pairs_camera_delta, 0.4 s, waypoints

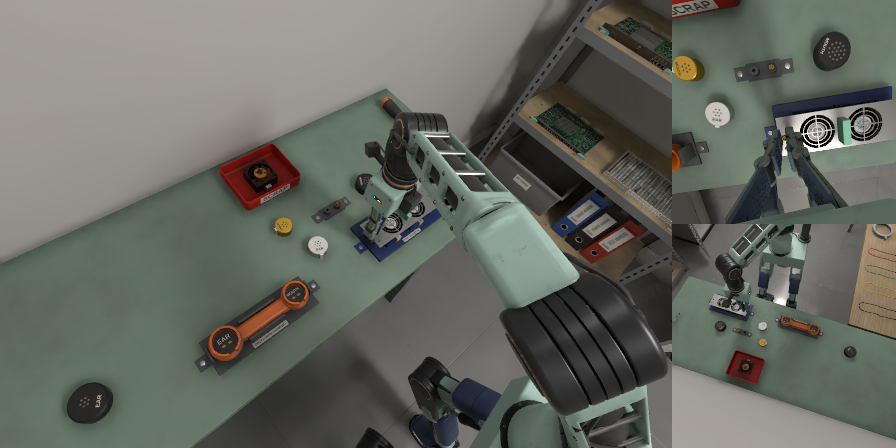R 81 10 801, -16 52 84, 69 -55 47, 8. Base. Camera 722, 15 -52 -84

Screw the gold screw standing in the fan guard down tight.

position x=+4 y=+0 z=+2 rotation rx=-8.0 ry=+26.7 rz=+43.8 grip=+10
